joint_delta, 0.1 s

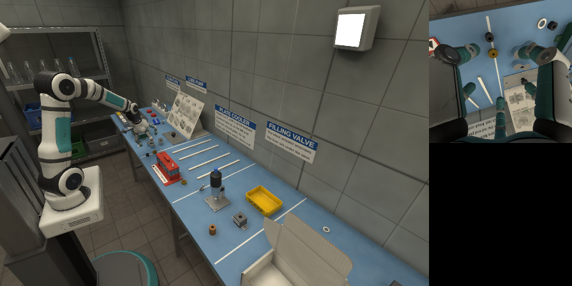R joints -47 13 114 -1 31 11, 447 407 143, 27 26 -93, 74 55 37, 103, tips 0 -64 147, 55 -18 147, 33 46 147, -34 46 147, -56 -18 147. Torso joints 644. Base. Camera 323 -829 786, 38 77 -51, 90 -44 0

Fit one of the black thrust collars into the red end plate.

R492518515516447478482t500508500i489504500m493490500r507491500l511504500 B500500500
